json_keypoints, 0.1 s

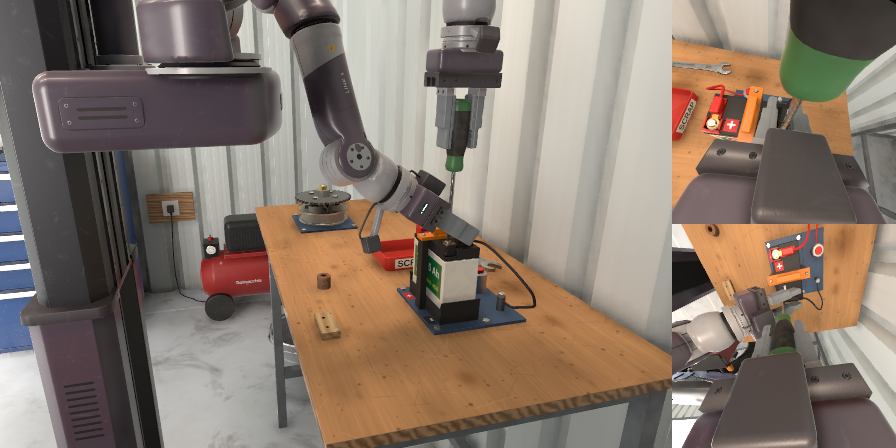R 400 -104 299, -2 1 -100, 100 -1 -2, 30. L 422 -104 156, 84 0 -54, 0 -100 -1, 21. Base. Camera 63 -733 395, 23 92 -31, 97 -24 -1
{"right": {"points": [402.4, -104.9, 419.0, 374.9, -104.0, 299.6, 424.6, -104.6, 298.5]}, "left": {"points": [320.8, -104.7, 220.3, 421.8, -124.8, 155.3, 421.9, -83.7, 155.7]}, "base": [0.0, 0.0, 0.000]}

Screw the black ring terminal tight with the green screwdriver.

{"right": {"points": [396.9, -104.6, 414.5, 386.8, -104.1, 294.5, 406.8, -104.3, 294.5]}, "left": {"points": [320.7, -104.6, 220.2, 421.7, -124.8, 155.4, 421.8, -83.6, 155.7]}, "base": [-0.1, 0.2, 0.000]}
